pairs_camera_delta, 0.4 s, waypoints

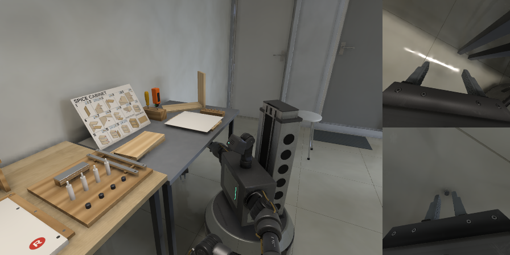R -81 483 1957, 4 85 53, 98 -14 15, 28. L -45 665 865, -39 80 46, 24 -40 89, 80. Base. Camera 1279, -3 -91 -40

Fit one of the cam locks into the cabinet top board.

R: position x=+3 y=+8 z=+5 rotation rx=-14.0 ry=-16.9 rz=-10.3 | L: position x=+0 y=+0 z=+0 rotation rx=+0.1 ry=+0.2 rz=+0.1 | base forward=+0 left=+0 turn_left=+0.0
